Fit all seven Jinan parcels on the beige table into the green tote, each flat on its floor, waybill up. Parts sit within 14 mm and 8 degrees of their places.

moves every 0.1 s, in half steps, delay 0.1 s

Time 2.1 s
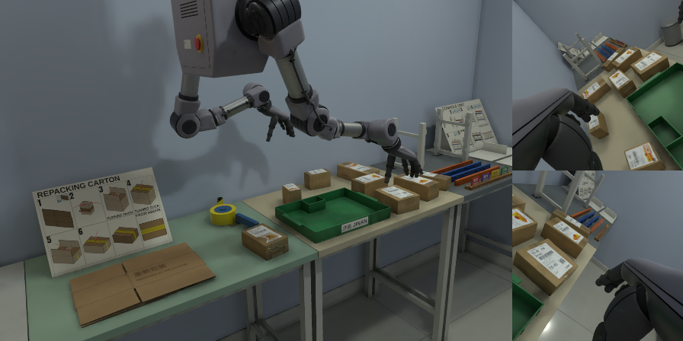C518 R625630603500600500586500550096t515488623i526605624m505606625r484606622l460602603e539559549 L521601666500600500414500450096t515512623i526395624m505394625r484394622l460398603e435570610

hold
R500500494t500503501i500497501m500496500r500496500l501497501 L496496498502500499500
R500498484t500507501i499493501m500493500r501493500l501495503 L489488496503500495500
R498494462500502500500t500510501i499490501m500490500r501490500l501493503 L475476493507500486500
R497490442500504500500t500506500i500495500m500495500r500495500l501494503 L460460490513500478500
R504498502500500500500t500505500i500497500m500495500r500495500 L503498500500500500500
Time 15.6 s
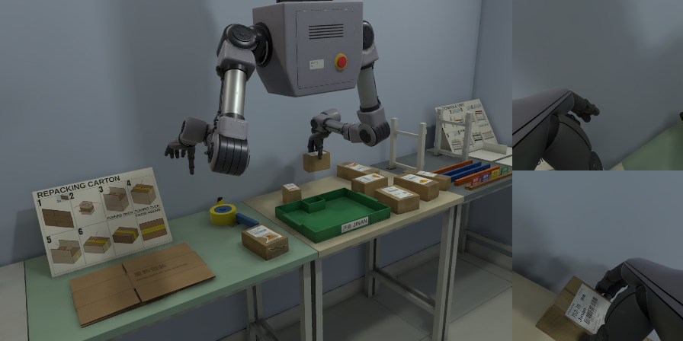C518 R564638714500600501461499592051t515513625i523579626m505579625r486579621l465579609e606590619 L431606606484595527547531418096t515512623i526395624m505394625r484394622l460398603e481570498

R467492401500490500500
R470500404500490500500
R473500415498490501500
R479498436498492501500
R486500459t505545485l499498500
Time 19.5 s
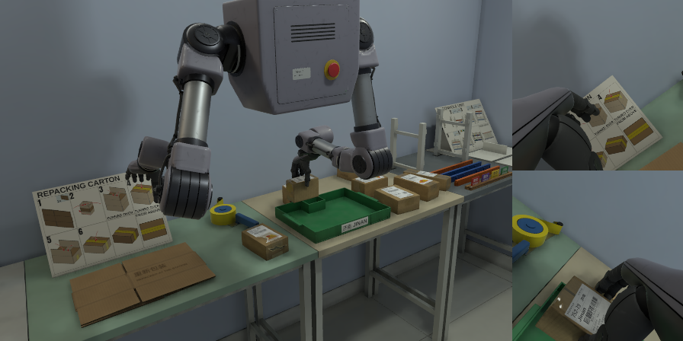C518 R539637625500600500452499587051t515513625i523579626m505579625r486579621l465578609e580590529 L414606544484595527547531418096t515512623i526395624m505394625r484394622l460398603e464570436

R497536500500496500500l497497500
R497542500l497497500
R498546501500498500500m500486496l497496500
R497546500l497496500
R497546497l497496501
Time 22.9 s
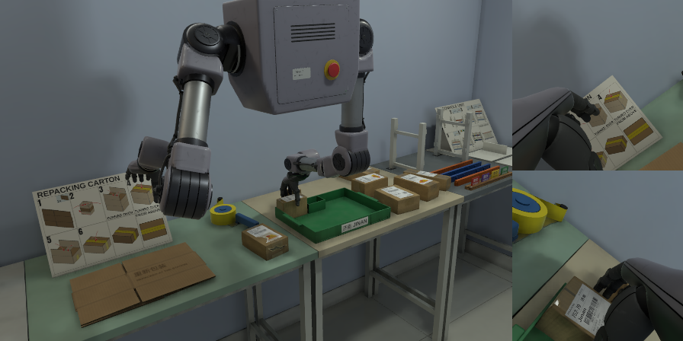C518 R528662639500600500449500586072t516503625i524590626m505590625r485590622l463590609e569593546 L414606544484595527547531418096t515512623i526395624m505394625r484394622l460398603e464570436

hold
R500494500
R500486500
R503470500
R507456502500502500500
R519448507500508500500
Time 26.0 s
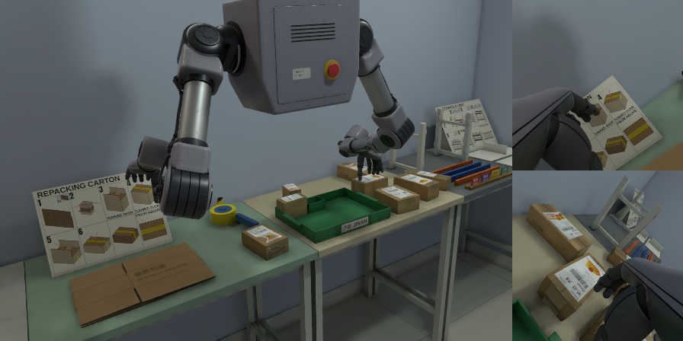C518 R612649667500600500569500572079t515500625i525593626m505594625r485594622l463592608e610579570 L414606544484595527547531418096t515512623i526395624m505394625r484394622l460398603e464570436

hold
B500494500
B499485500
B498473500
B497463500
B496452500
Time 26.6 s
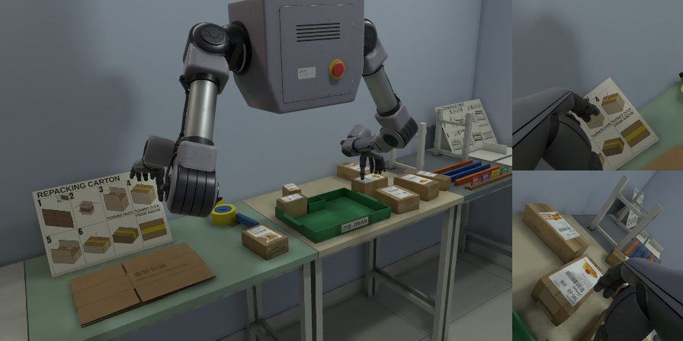C518 R616649669500600500569500572079t515500625i525593626m505594625r485594622l463592608e614579573 L419606546484595527547531418096t515512623i526395624m505394625r484394622l460398603e469570438

B496445500
B496438500
B495434500
B495430500
B495430500
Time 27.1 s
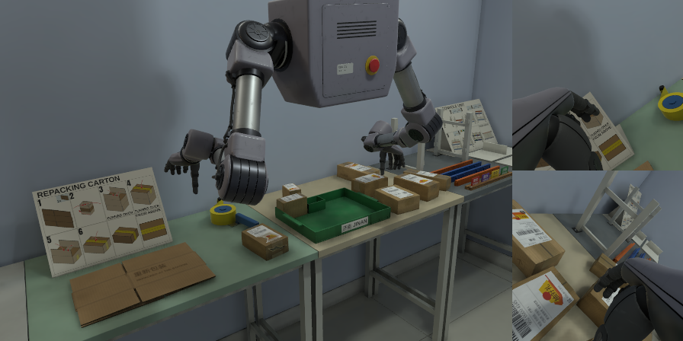C518 R642649682500600500569500572079t515500625i525593626m505594625r485594622l463592608e641579585 L445606559484595527547531418096t515512623i526395624m505394625r484394622l460398603e495570451

B495429500
B495431500
B495436500
B496444501
B496452501
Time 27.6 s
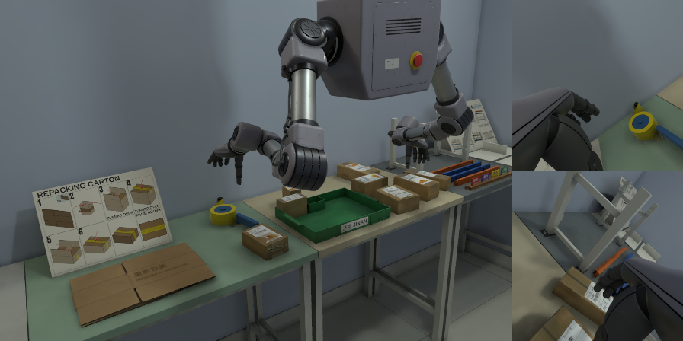C518 R675649697500600500569500572079t515500625i525593626m505594625r485594622l463592608e673579601 L478606575485595527547531418096t515512623i526395624m505394625r484394622l460398603e528570466

B497461500
B498470500
B499481500
B499492500
hold
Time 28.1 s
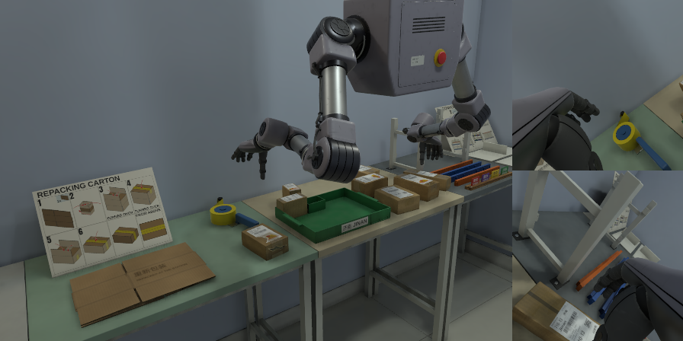C518 R692649706500600500569500572079t515500625i525593626m505594625r485594622l463592608e690579609 L495606583484595527548531418096t515512623i526395624m505394625r484394622l460398603e545570475

hold
hold
hold
hold
hold
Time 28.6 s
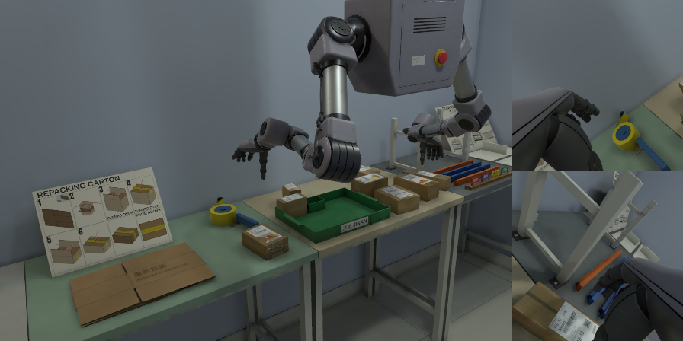C518 R692649705500600500569500572079t515500625i525593626m505594625r485594622l463592608e690579609 L495606583484595527547531418096t515512623i526395624m505394625r484394622l460398603e545570475

R501508502
R503518500
R503532500
R504544499
R504554502
R504556502
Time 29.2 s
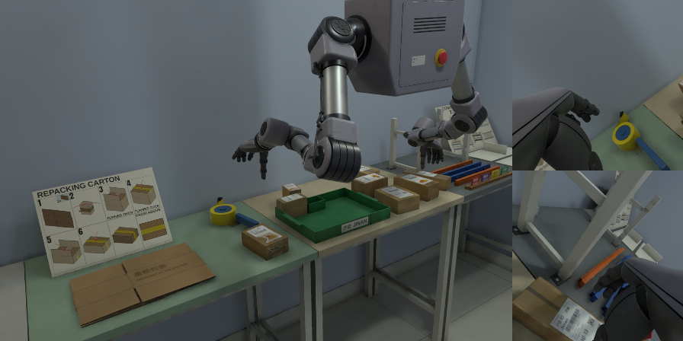C518 R693655706500600500569500572079t515500625i525593626m505594625r485594622l463592608e687581610 L495606583484595527547531418096t515512623i526395624m505394625r484394622l460398603e545570475

R500550500
R502538499
R500522500
R500512500
hold
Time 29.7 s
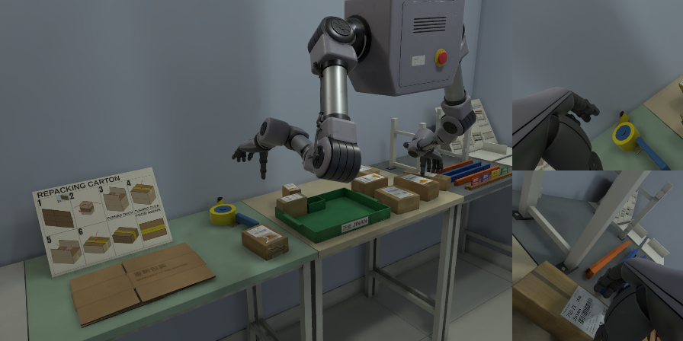C518 R693666706500600500569500572079t515500625i525593626m505594625r485594622l463592608e679583613 L495606583484595527547531418096t515512623i526395624m505394625r484394622l460398603e545570475

hold
hold
Rt500499500i500499500m500498500r500498500l500498501
Rt500503500i500496500m500495500r500495500l501495501
Rl501495501
Ri500496500m500495500r500495500l501496500
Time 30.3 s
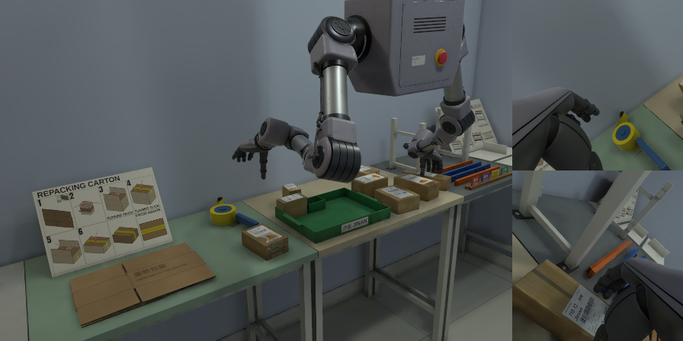C518 R693667706500600500569500572075t515501625i524591626m505590625r485590622l463587609e679583614 L495606583484595527547531418096t515512623i526395624m505394625r484394622l460398603e545570475

Rt500502500i500496500m500495500r500495500l501495500
Rt500502500i500496500m500495500r500495500l501495500
Rt500502500i500496500m500495500r500495500l501495500
Rt500502500i500496500m500495500r500495500l501495500
Rt500502500i500496500m500495500r500495500l501495500
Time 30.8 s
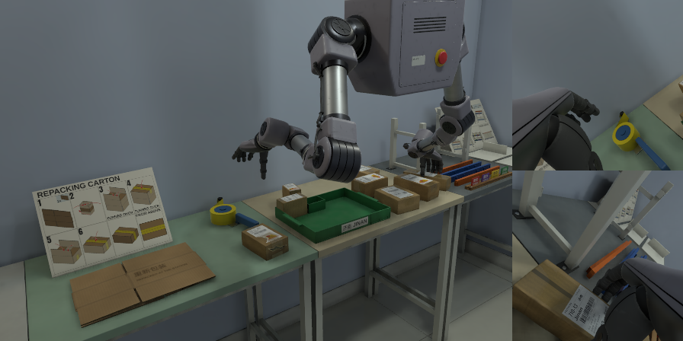C518 R693667706500600500569500572064t515504625i524585626m505583625r486583622l465580609e679583614 L495606583484595527547531418096t515512623i526395624m505394625r484394622l460398603e545570475

Rt500502500i500496500m500499500r500495500l501495500
R500500500t500502500i500495500m500501500r500495500l501495500
Rt500503500i500495500r500499500l501495500
Ri500495500r500501500l501495500
Rt500503500i499494500l501495500
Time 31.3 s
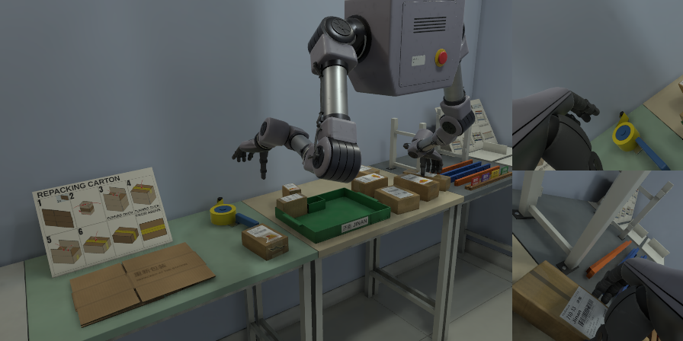C518 R693667706500600500569500572058t515507625i523578626m505582625r486578622l467572609e679583614 L495606583484595527547531418096t515512623i526395624m505394625r484394622l460398603e545570475

Rt500506499i500496499m500498499r500499500l499503500
Rt501523497i499488498m500493499r500497500
Rt503539491i498480495m500489498r500495499
Rt504543489i498476494m500490498r500494499
Rt504545487i498472492m500487497r500493499
R500494500i498471492l501496500
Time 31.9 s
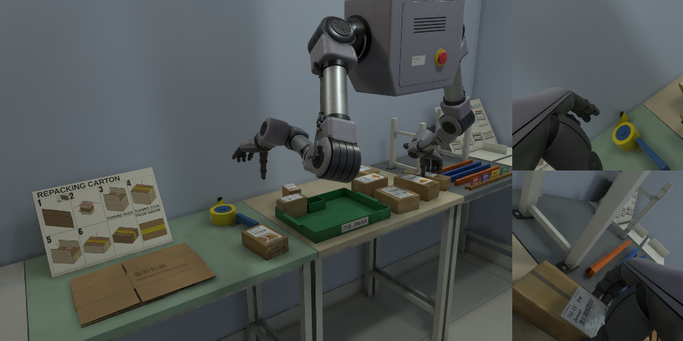C518 R693667706500600500569500572051t515511624i523577625m505578625r486578622l466574609e679583614 L495606583484595527547531418096t515512623i526395624m505394625r484394622l460398603e545570475

R500484500m500487497
R501464502
R501444502
R501422502
R496408498500502500500t506546486i498473492
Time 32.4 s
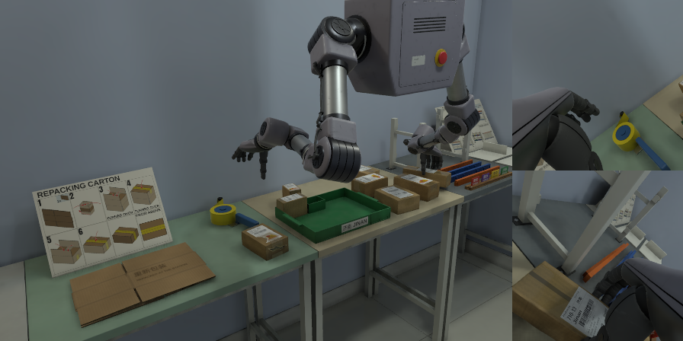C518 R693660706500600500569500572051t514511624i523576625m505577625r487577622l467570609e683582611 L495606583484595527547531418096t515512623i526395624m505394625r484394622l460398603e545570475

R484412490500506500500
R467424481498512501500
R446452468498522501500
R429472458500528500500
R421490455500530500500
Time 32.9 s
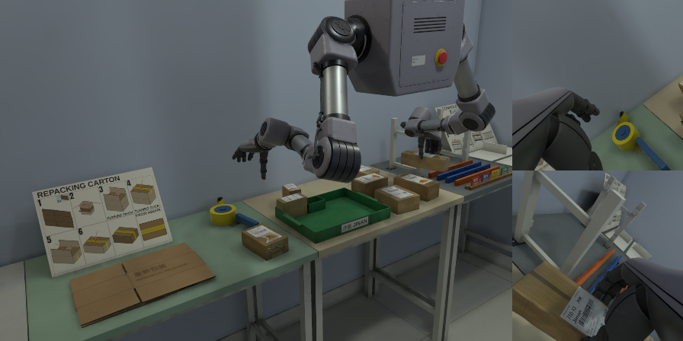C518 R687641702500600500575500566051t515511624i523576625m505577625r487577622l467570609e692579607 L495606583485595527547531418096t515512623i526395624m505394625r484394622l460398603e545570475

R429496458498528501500
R448498471497520500500
R470500484499512498500
R485500492500506500500
hold
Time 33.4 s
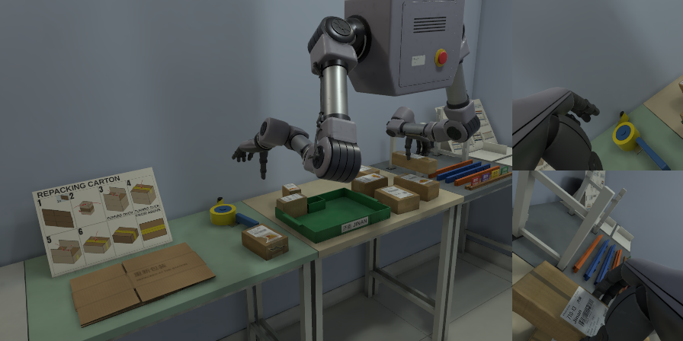C518 R672639693500600500587500549051t515511624i523576625m505577625r487577622l467570609e677586603 L495606583484595527547531418096t515512623i526395624m505394625r484394622l460398603e545570475

hold
hold
B500501500
B500504500
B500510500
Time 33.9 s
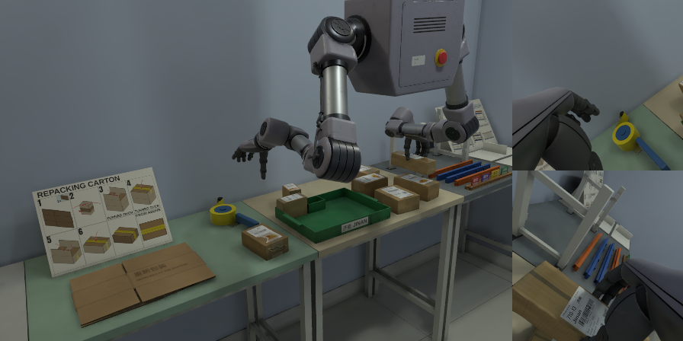C518 R672639692500600500587500549051t515511624i523576625m505577625r487577622l467570609e677587602 L495606582484595527548531418096t515512623i526395624m505394625r484394622l460398603e545570475

B499518500
B498525500
B498533500
B498539500
B498546500
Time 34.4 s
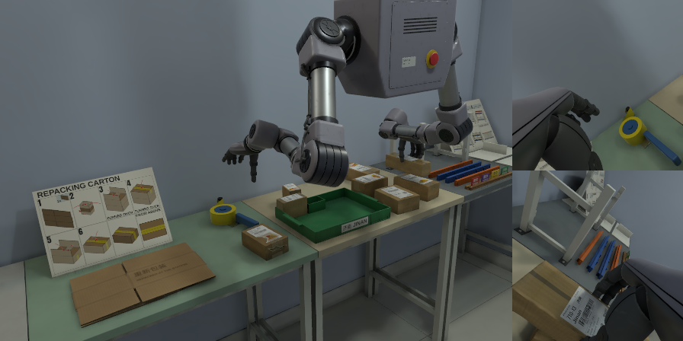C518 R662639686500600500587500549051t515511624i523576625m505577625r487577622l467570609e669587597 L485606576484595527548531418096t515512623i526395624m505394625r484394622l460398603e537570469

R497500500 B497552500
B497558499
B497563499
B497566500
B496569500
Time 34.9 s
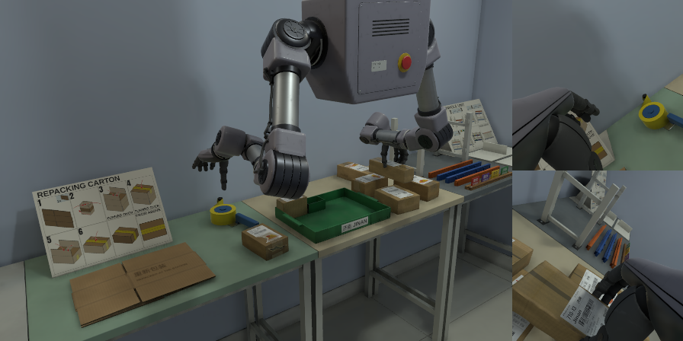C518 R637639670500600500587500548051t515511624i523576625m505577625r487577622l467570609e645587582 L461606561484595527547531418096t515512623i526395624m505394625r484394622l460398603e514570454

B496571500
Rt506545486 B496573499
B496575500
B496576500
B496576500
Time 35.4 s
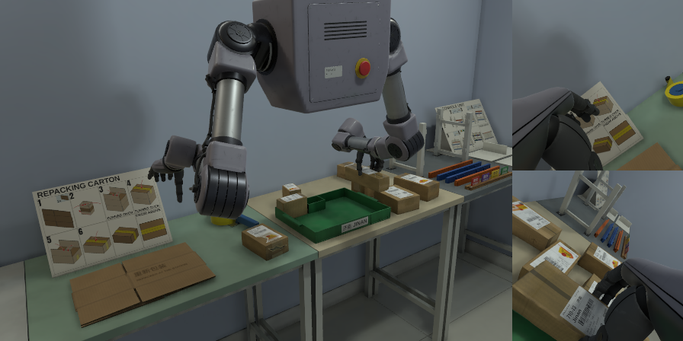C518 R606640650500600500588500548051t516511624i523576625m505577625r487577622l467570609e614587561 L429606540484595527547531418096t515512623i526395624m505394625r484394622l460398603e482570434

B496576499
B496572499
B496569500
B496567500
B497563500
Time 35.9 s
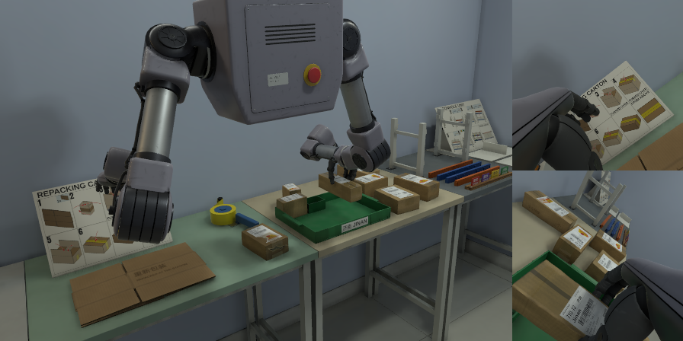C518 R574640629500600500588500548051t516511625i523576625m505577625r487577622l467570609e582587540 L397606519484595527547531417096t515512623i526395624m505394625r484394622l460398603e450570413

B497559500
B497554500
B497548500
B498542499
B498536499
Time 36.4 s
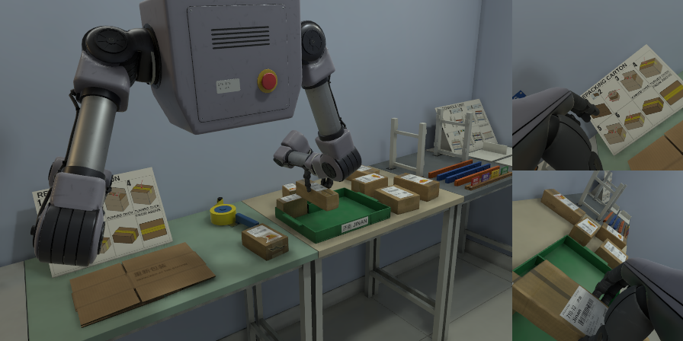C518 R550640613500600500588500548051t516511625i523576625m505577625r487577622l467570609e557587524 L373606504485595527547531417096t515512623i526395624m505394625r484394622l460398603e425570397

B499528500
B499521500
B499513500
B499506500
hold
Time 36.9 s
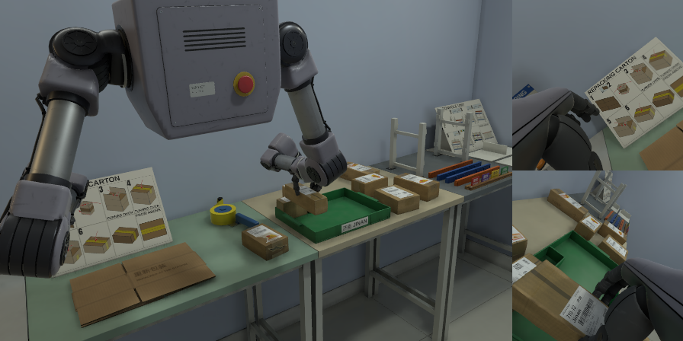C518 R541640607500600500588500548051t516511625i523576625m505577625r487577622l467570609e546587517 L364606498485595527547531417096t515512623i526395624m505394625r484394622l460398603e413570390

hold
hold
R500500500t503545487r500494499
R502504499500498500500
R503506500500496500500
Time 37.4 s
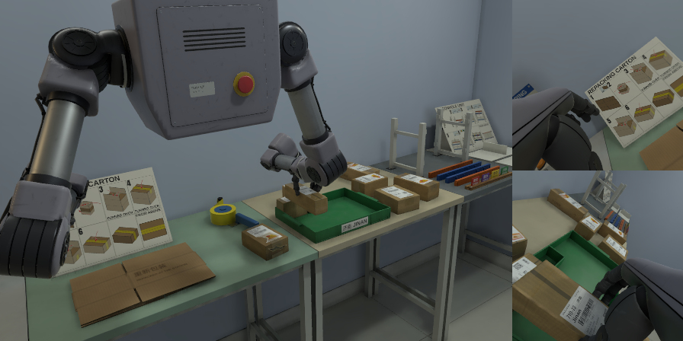C518 R541640607500600500588500548051t515511625i523576625m505577625r487577622l467570609e545587517 L364606498485595527547531417096t515512623i526395624m505394625r484394622l460398603e413570390

R503510500500496500500
R503514500
R500520500500498500500
R500526500
R498528501
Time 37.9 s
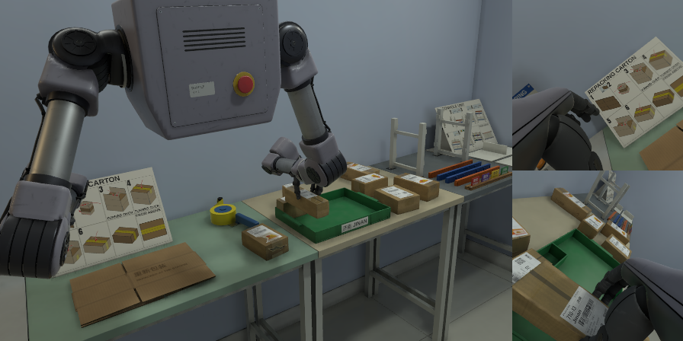C518 R541644607500600500586500551051t515511625i523576625m505577625r487577622l467570609e545587516 L364606498485595527547531417096t515512623i526395624m505394625r484394622l460398603e413570390

R498528501
R497526503
R500526503
R500528503
R500530503
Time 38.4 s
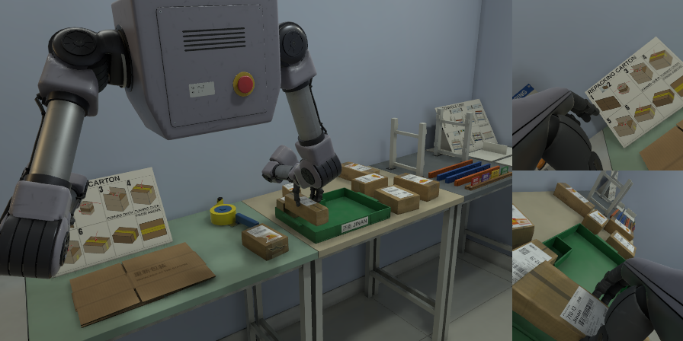C518 R541651607500600500586500551051t515511625i523576625m505577625r487577622l467570609e542588516 L364606498484595527547531417096t515512623i526395624m505394625r484394622l460398603e413570390

R498534501
R499540498
R499540496
R499538496
R499528496
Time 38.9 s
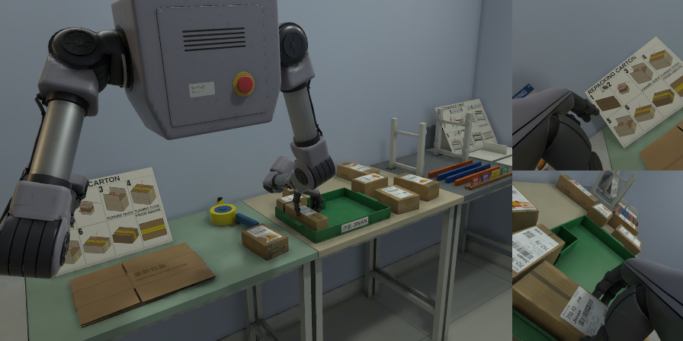C518 R540661607500600500586500551051t515511625i523576625m505577625r487577622l467570609e538589518 L364606498484595527547531417096t515512623i526395624m505394625r484394622l460398603e413570390

R496520495
R497510497
R499506498
hold
hold
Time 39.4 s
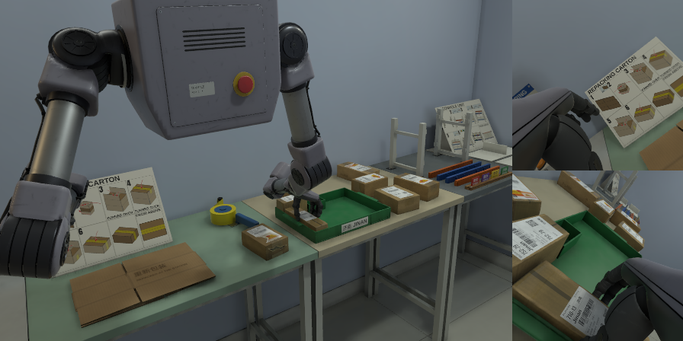C518 R540665606500600500586500551051t515511625i523576625m505577625r487577622l467570609e535589518 L364606498485595527547531417096t515512623i526395624m505394625r484394622l460398603e413570390

R500502500t504535492i498479495m500490497r500495499
Rt501512499i500493499m500497499r500498500
Rt500499500i500501500m500501500r500501500
Rl500501500
Ri500501500m500501500r500501500l500502500
Rt500501500m500501500r500501500
Rt500498500i500503500m500503500r500503500l499504500
Rt500495499i501506500m500506500r499506500l498508500
Ri501509500m500509501r499509500l497514500
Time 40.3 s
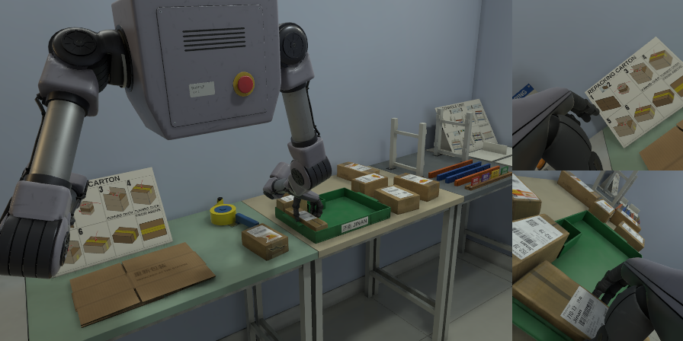C518 R540666606500600500586500551057t515508624i523579626m505580625r486579622l467572609e535589518 L364606498485595527547531417096t515512623i526395624m505394625r484394622l460398603e413570390

Rt500496500i501509500m500510501r499510500
Rt500499501i500505500m500506500r500505500
Rm500502500
Rm500499500
Rt500501500m500499500
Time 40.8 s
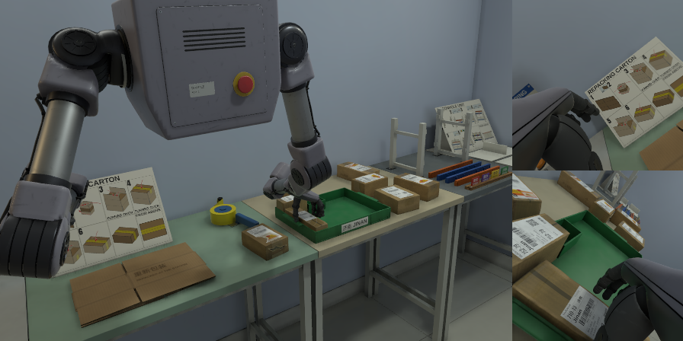C518 R540666606500600500586500551071t515503625i524589626m505590626r485590622l464586609e535589518 L364606498485595527547531417096t515512623i526395624m505394625r484394622l460398603e413570390

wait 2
R500494500
R500486500
R503470500
R511460504500502500500t500497500i500502500m500503500r500503500l500502500
R528456510500504500500t500494500i501506500m500506500r499506500l499505499
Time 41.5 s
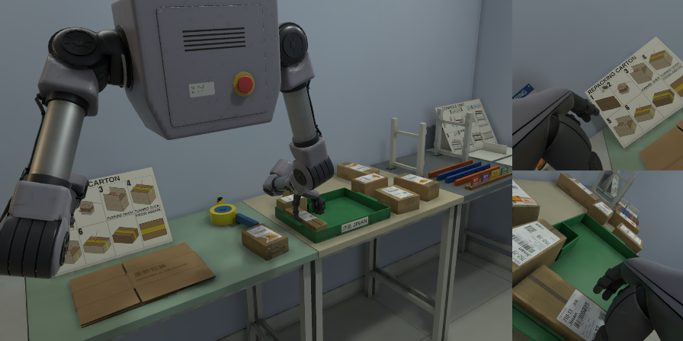C518 R540661606500600500586500551071t515504625i524590626m505590626r485590622l464587609e537589517 L364606498485595527547531417096t515512623i526395624m505394625r484394622l460398603e413570390

R547460517500506500500t500491500i501509500m500509500r499509500l498508497
R569472525500508500500t500490500i501510500m500510500r499510500l498510496
R584486530500510500500t501490499i501509499m500511500r499511500
R586494529500510500500i501506499l498507497
R576496527500510500500l499505497
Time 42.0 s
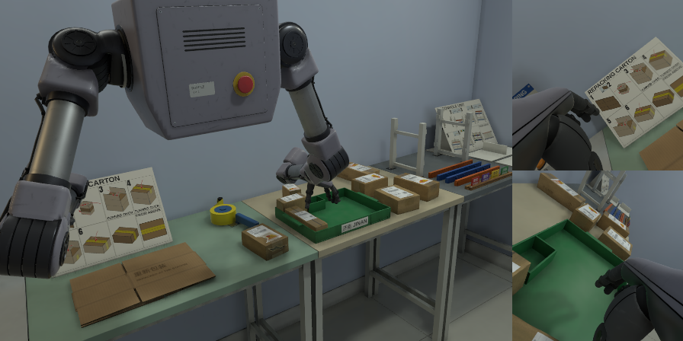C518 R556654612500600500589500545096t515490624i526604625m505604626r484605622l461598605e548585521 L364606498485595527547531417096t515512623i526395624m505394625r484394622l460398603e413570390

R554498519500508500500
R532500512t500499500
R514500504499502498500
R506500500
hold
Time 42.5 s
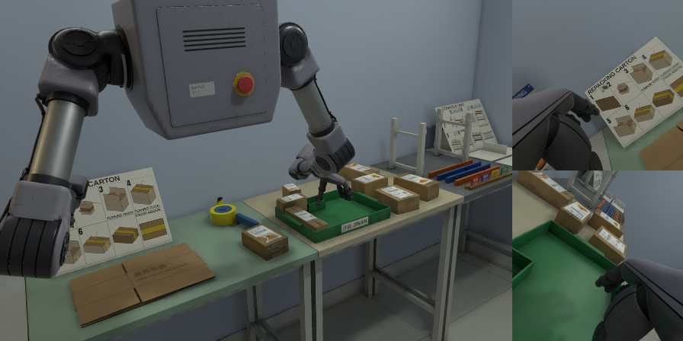C518 R566654615500600500592500540096t515488623i526604625m505606626r484607622l461599605e553581527 L364606498485595527547531417096t515512623i526395624m505394625r484394622l460398603e413570390

hold
hold
B499495500
B499485500
B498472500
B497461500
